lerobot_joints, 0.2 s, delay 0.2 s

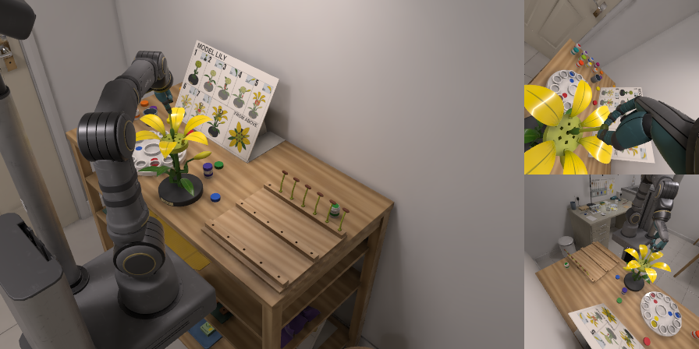R joints 34 -5 76 101 5 42 -24, 381 317 313, 22 -14 -97, 50 87 -1, 0, tips 19 32 104, 19 53 104, 5 28 64. Torso joints 593. Base. Camera -238 -669 1022, 54 55 -64, 71 -70 0
{"j1.pos": 33.6, "j2.pos": -5.4, "j3.pos": 75.5, "j4.pos": 100.7, "j5.pos": 5.2, "j6.pos": 41.7, "j7.pos": -24.3, "grip.pos": 0, "thumb_x.pos": 18.6, "thumb_y.pos": 32.5, "thumb_z.pos": 104.0, "index_x.pos": 19.0, "index_y.pos": 53.3, "index_z.pos": 104.2, "middle_x.pos": 4.8, "middle_y.pos": 28.5, "middle_z.pos": 64.1, "t1.pos": 593.3, "forward.pos": 0.0, "left.pos": 0.0, "turn_left.pos": 0.0}

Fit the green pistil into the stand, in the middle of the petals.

{"j1.pos": 35.8, "j2.pos": -2.9, "j3.pos": 79.5, "j4.pos": 100.7, "j5.pos": 0.3, "j6.pos": 41.5, "j7.pos": -21.1, "grip.pos": 0, "thumb_x.pos": 19.1, "thumb_y.pos": 39.1, "thumb_z.pos": 101.5, "index_x.pos": 18.0, "index_y.pos": 47.1, "index_z.pos": 102.3, "middle_x.pos": 4.8, "middle_y.pos": 28.6, "middle_z.pos": 64.3, "t1.pos": 593.3, "forward.pos": 0.0, "left.pos": -0.2, "turn_left.pos": 0.0}
